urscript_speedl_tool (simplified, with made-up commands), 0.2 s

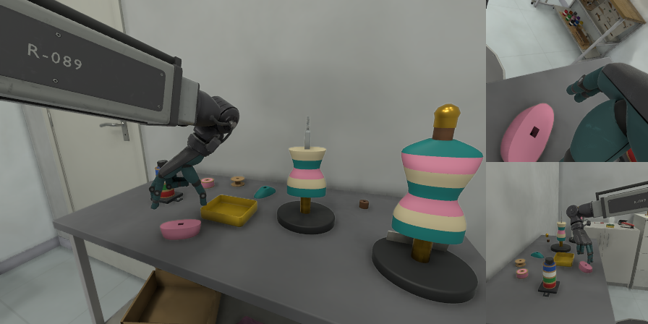R -163 221 490, -1 100 0, -100 0 -9, 93, tips 15 -10 122, 24 103 119, 6 105 123, -9 31 78, -18 32 70. Base. Camera 1094, -1 25 97, 100 4 0

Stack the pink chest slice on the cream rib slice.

speedl(in_tool([0.034, -0.001, 0.059, 0.04, 0.02, -0.05]), a=5)
rq_move(0)
set_thumb([0.000, 0.000, 0.000])
set_index([0.000, 0.000, 0.000])
set_middle([0.000, 0.000, 0.000])
set_ring([0.000, 0.000, 0.000])
set_little([0.000, 0.000, 0.000])
set_base([0.000, 0.000, 0.00])
